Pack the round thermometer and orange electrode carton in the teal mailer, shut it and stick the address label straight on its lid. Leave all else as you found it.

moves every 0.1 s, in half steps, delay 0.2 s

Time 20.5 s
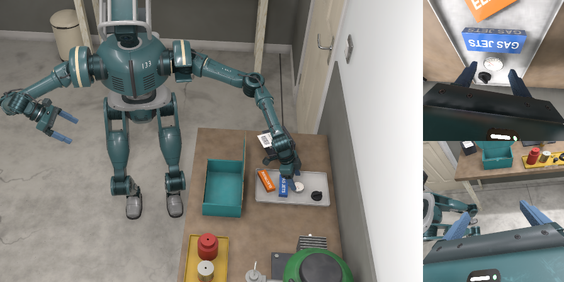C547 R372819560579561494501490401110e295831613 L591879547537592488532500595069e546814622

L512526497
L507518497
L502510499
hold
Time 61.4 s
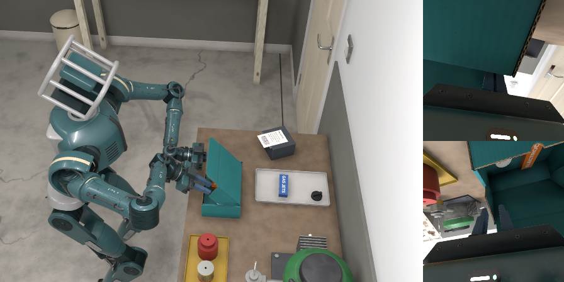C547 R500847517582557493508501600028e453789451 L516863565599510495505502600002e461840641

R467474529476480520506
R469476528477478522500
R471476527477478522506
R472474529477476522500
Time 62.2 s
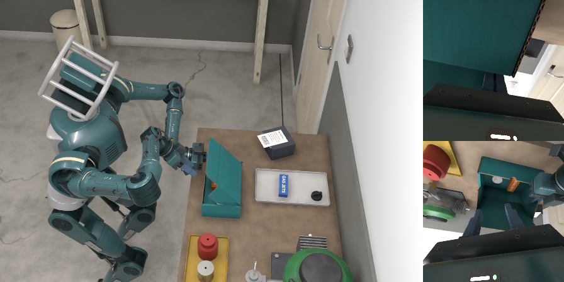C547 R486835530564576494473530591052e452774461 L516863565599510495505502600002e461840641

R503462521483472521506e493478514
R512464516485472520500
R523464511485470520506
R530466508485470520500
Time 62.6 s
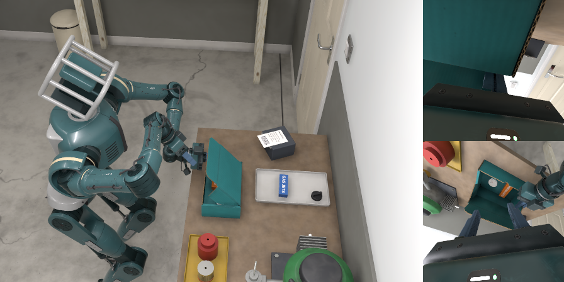C547 R485827535552585495450535579063e451770464 L516863565599510495505502600002e461840641

R533470504487470519506
R534472502487470519500
R536474501489468519500
R537476503489468519500
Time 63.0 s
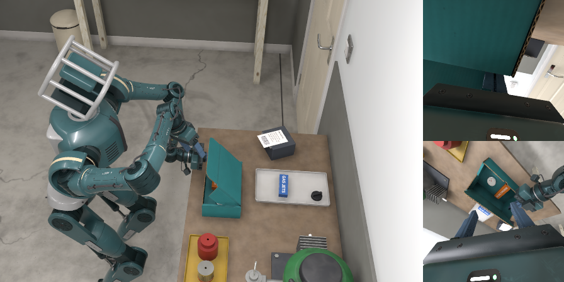C547 R491820536540592496429533562075e452770466 L516863565599510495505502600002e461840641

R538482502491468519500
R542490500493468519500
R544500499493468519500
R544510499493466519500
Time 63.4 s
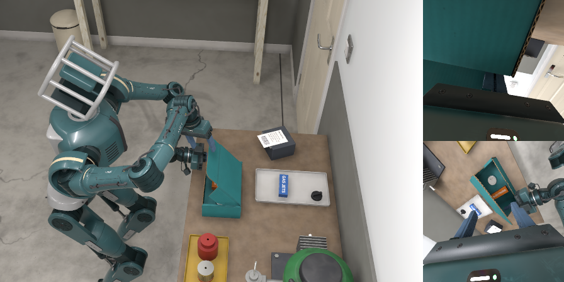C547 R499815536527596498412525541075e455773470 L516863566599510495505502600002e461840641

R546518498495466518500
R549528497498468519500
R550532498498474514500e518526538
R543530497499486507500e512516530
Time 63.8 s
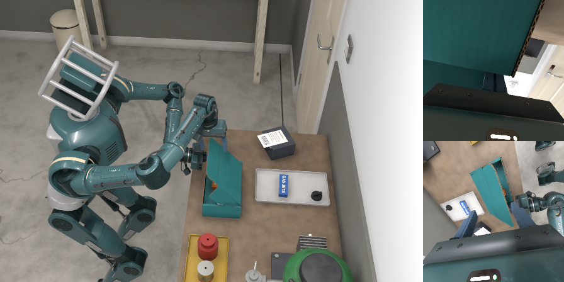C547 R509818536513599499402513517075e460779478 L516863565599510495505502600002e461840641

R530522499
hold
hold
hold
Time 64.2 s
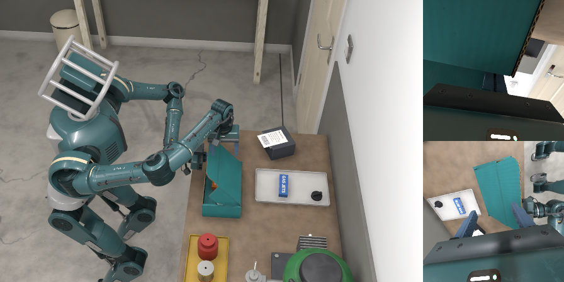C547 R517824536508600499401508508075e462781482 L516863565599510495505502600002e461840641

R502500499
R502502499
R498512496
R493522494500498500500
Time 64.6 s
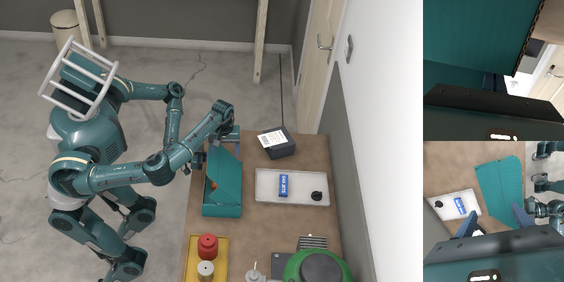C547 R517824535508600499401508508075e462781482 L516863565599510495505502600002e461840641

R483530497
R473532499
R471534498502500499500
R471536500
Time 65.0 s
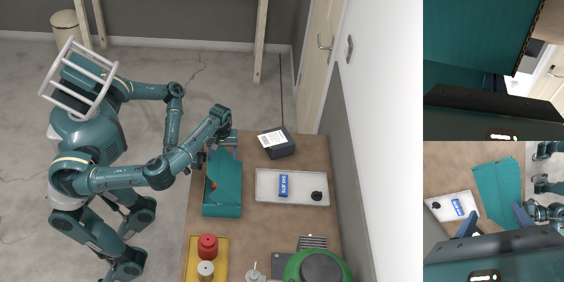C547 R513829535508600499401508507075e462784478 L516863565599510495505502600002e461840641

R478542499
R482546500
R490550498e504516494
R499550498498500501497e504516498
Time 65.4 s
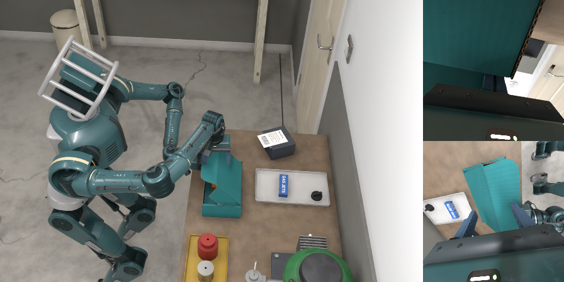C547 R508837535509600500401509508074e462787473 L516864566599510495505501600002e461840641

R505548497e504518500
R513544499499500498493
R516538497
R519530498499500498493
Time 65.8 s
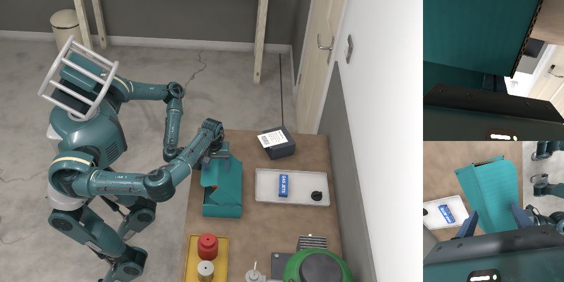C547 R509847535508600500401508508065e463790473 L516864566599510496504501600002e461840641

R517522499
R517514499500500500493
R515510499
R511508499500500500493
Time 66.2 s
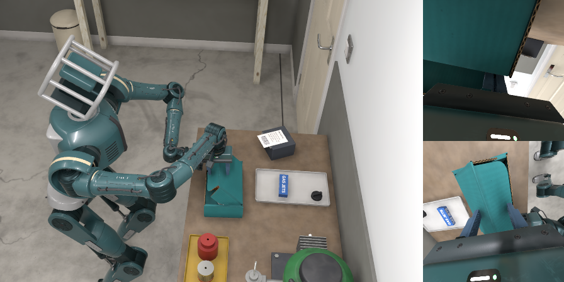C547 R512849535508600500401508507052e464793474 L516864566599511496504501600002e461840641

hold
R503506501500500500494
hold
R500506500
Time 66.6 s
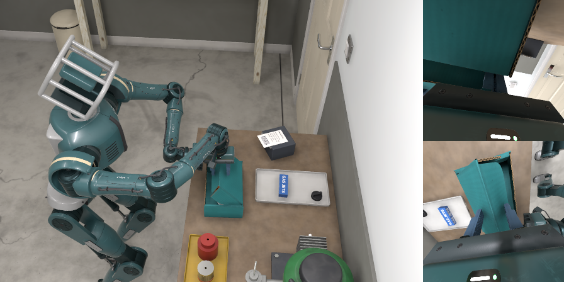C547 R514850534509600499401509507042e464793475 L516864566599511496504501600002e461840641

L499500498499502498522
R500504500501498502500
R500502500501496502500 L496500500
R500502500501496502500 L481498502e501496502
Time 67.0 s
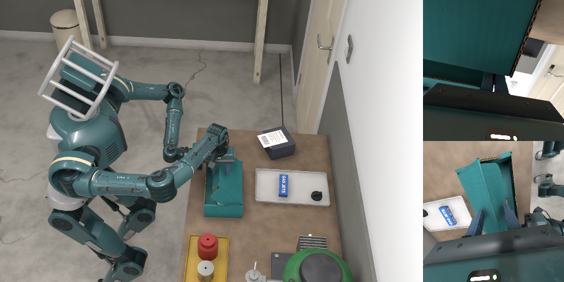C547 R513850534509600499401509507042e464793475 L516863565599510495505501600014e461840641

R502500499501496502500 L461496503e499500503
L439494502e493510503
L426494506501500502500e489516505
L441494521506498504500e489506514
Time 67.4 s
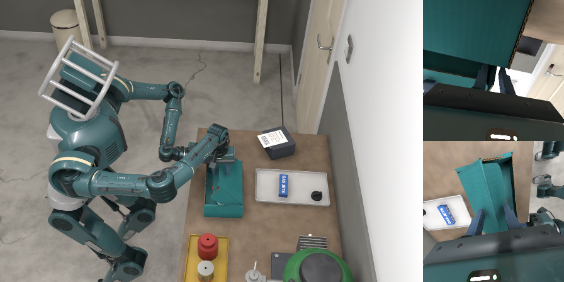C547 R514850534508600500400508505042e464793475 L508863566599510495505502600024e460841641

R500502500 L465498534513498505504e490492525
R496506500499500494500 L490500544522498505500e489478534
R491514500498500486500 L506500550530498508508e491468537
R485522501498500477500 L517500550534498511500
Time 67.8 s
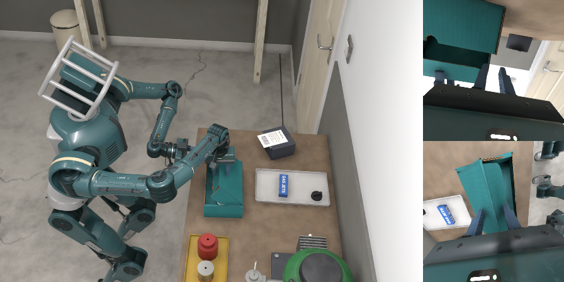C547 R513850534510600500401510505042e464793474 L499862572599514497504492600024e458839646

R482528500499500470500 L521500545534500511507
R482532500498500468500 L527500543536500512500
R484532499498500468500 L529500542535500512504
R485534501498500468500e495496489 L532496540535500512500
